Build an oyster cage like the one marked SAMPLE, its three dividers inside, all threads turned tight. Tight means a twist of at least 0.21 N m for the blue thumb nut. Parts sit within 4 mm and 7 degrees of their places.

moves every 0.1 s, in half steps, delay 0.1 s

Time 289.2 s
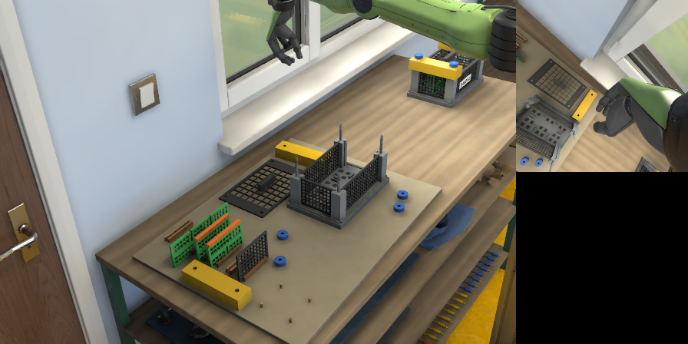C533 R511672642555580476437558552021t515529625i523565626m506565625r490541566e555618595

R432516405529506482500
R437522404528506486500
R441528403529504491500
R447534403528502494500
R451540404529502499500
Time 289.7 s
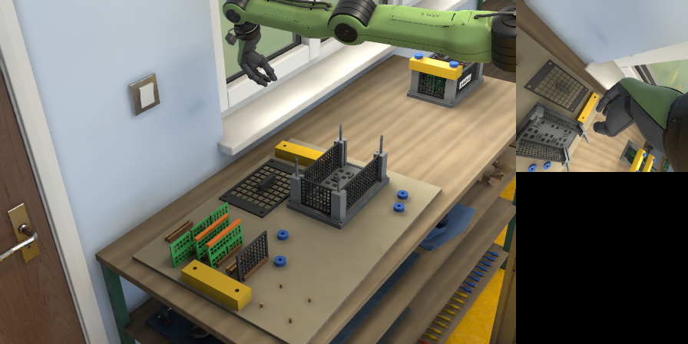C533 R494678618564577494447550569021t515529625i523565626m506565625r490541566e544628576

R456542403528500505500
R460546402525498508500
R466550401522498511500
R472552403519496515500
R477552402516494518500
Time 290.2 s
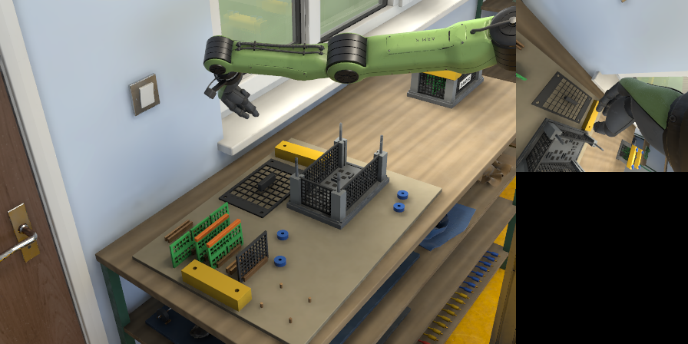C533 R483690593559580512445529578021t515529625i523565626m506565625r490541566e542645563

R480554403513492522500
R485556402510492525500
R491556403506490528500
R495556404501490529500
R501558403497488530500
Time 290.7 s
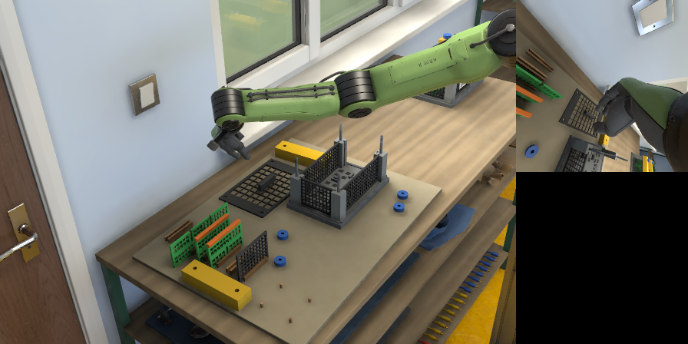C533 R478705568539589525434508575021t515529625i523565626m506565625r490541566e548663558

R505556402492486531500
R509556403488486532500
R514554407482486533500
R519550412480486530500
R521542421479486526500
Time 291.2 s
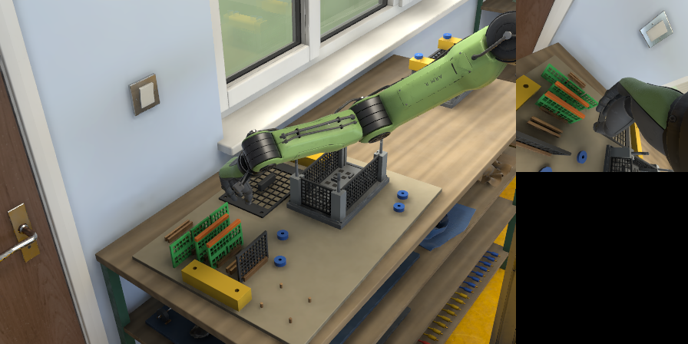C533 R480720543509598518425495566021t515529625i523565626m506565625r490541566e558678559

R519534437481488520500
R513524454484492515500
R507514473490496508500
hold
hold
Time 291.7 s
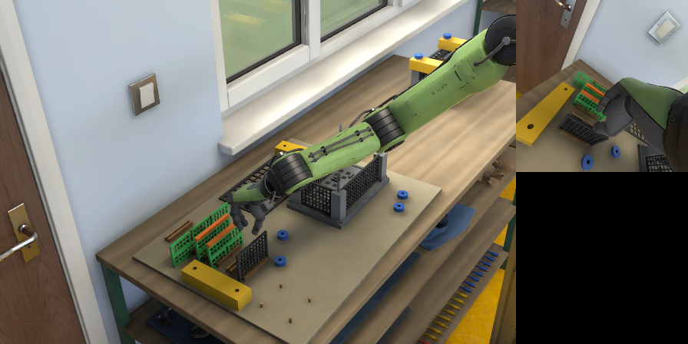C533 R483726530494600505421492561021t515529625i523565626m506565625r490541566e563683561

hold
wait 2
R502496499
R505492495
R505492495
R505492497501498502500
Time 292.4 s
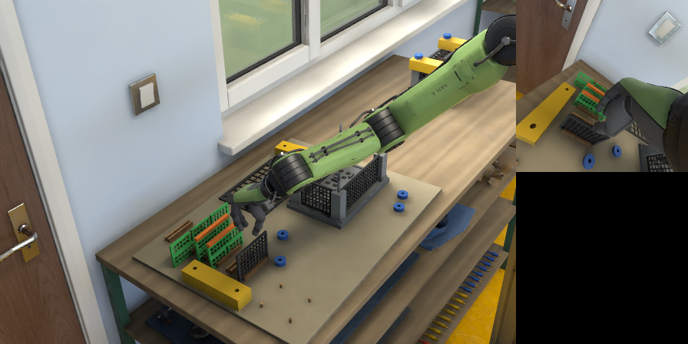C533 R483725530494600504421493561021t515529625i523565626m506565625r490541566e563683560

hold
hold
hold
R500502498e499506498
R500510498e499516498
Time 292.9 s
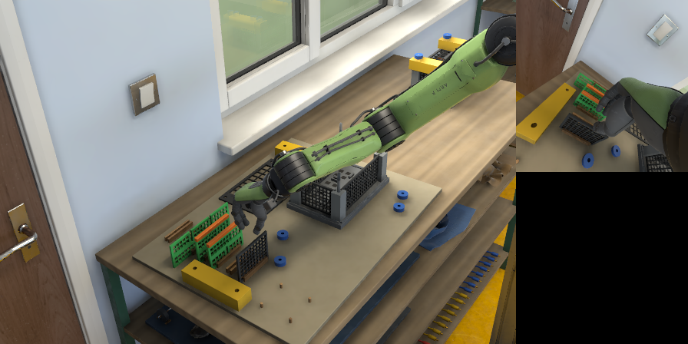C533 R484725530493600505421492560021t515529625i523565626m506565625r490541566e563683561

R500524498e499528498
R500540500e500538498
R500552500e500546498
R500556500e500548498
R500548498e500546498
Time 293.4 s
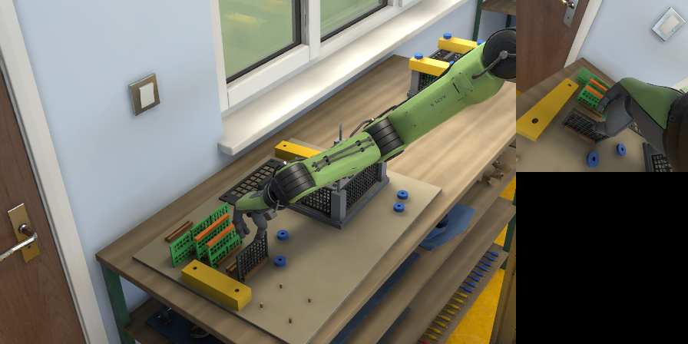C533 R484734530493600505421492561021t515529625i523565626m506565625r490541566e564693561

R500536498e498542500
hold
R500502500
hold
hold
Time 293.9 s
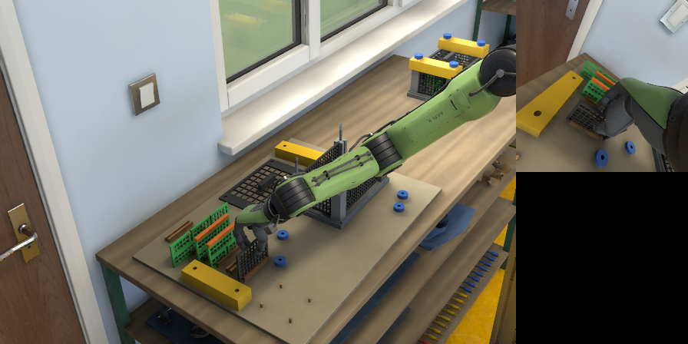C533 R483740529493600505421492561021t515529625i523565626m506565625r490541566e563699561

hold
Rt500504500i500496500m500497500
Rt500506500i500494500m500495500
Rt500506500i500494500m500495500
Rt500505500i500493500m500495500
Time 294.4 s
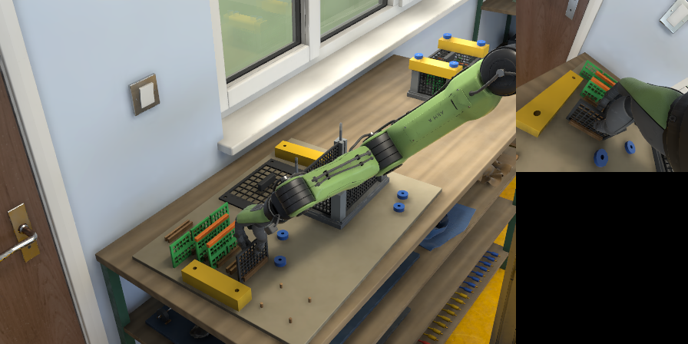C533 R484740529493600505421492561011t515534625i523559626m506561626r490541566e563699561

Rt500505500i500494500m500495500
Rt500505500i500493500m500495500
Rt500505500m500495500
Rt500500499i500498499m500495500
Rt501507498i499494498m500498499
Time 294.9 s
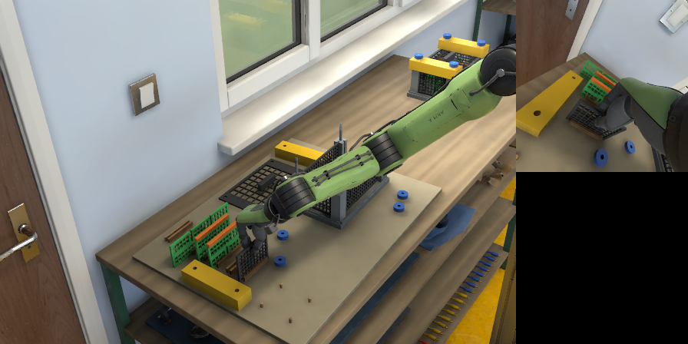C533 R484740529493600505421492561002t515537625i524553627m506554626r490541566e563699561

Rt501513495i498493497m500497497r500500497
Rt502520493i498493497m500496497
Rr500500497
Rt502517494m500497498r500500497
hold
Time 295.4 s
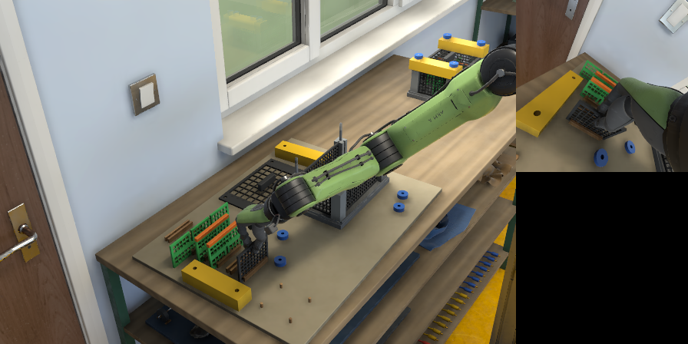C533 R484740529493600505421492561000t515537625i523551626m506553624r490541562e563699561

Rr500500497
R500500500500500500500
R500496500r500501497
R500484500e500484500
R500470500e500468500
R500456500t502518494r500501498e500456500
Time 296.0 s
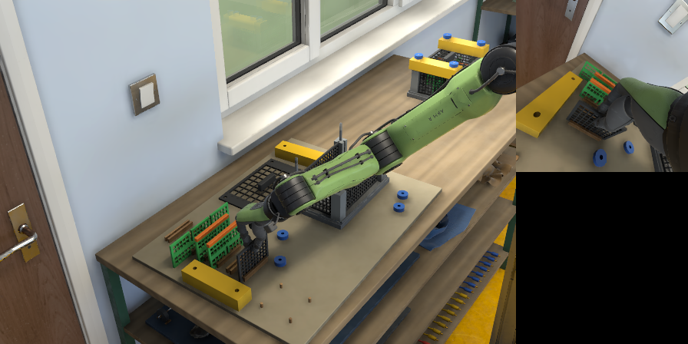C533 R483737529493600505421492561000t514537625i523551626m506553624r490542558e563696561

R502448500e498454500
R502440500i499496498r500501499e498452501
R500446500e498452500
R500452500e498454500
R500454500t505517494m499494498e500454498
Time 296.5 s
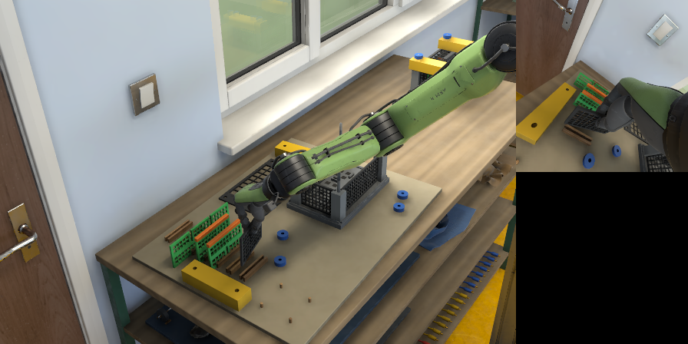C533 R483723529493600505421491561000t513537625i523550625m506555625r490543556e563683561

R500454500e500454500
R502454500e500454500
R502450500e500454500
R500452500e500454500
R500452500e498454500
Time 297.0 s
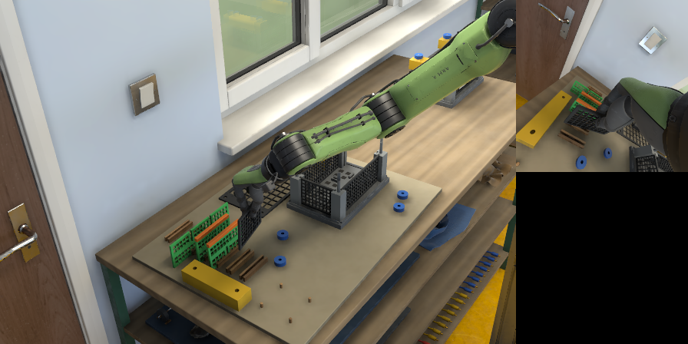C533 R483711529493600505421491561000t513537625i523550625m506554625r490543556e563671561

R502456500e500454500
R502462500e502456499
R500476500e502468499
Rt506518493
hold
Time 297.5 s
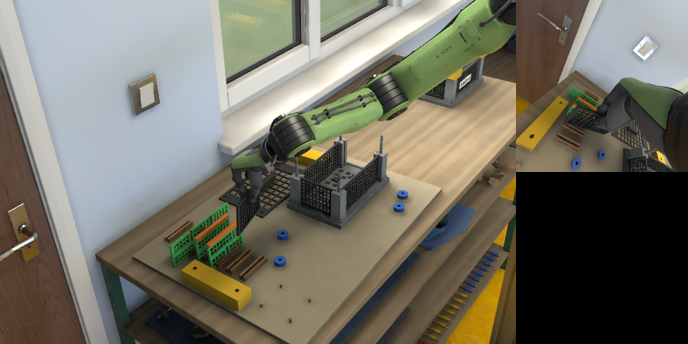C533 R484703529493600505421492561000t513537625i523550625m506554625r490543556e563662561

hold
R500498500
hold
hold
B495500500
B487500500
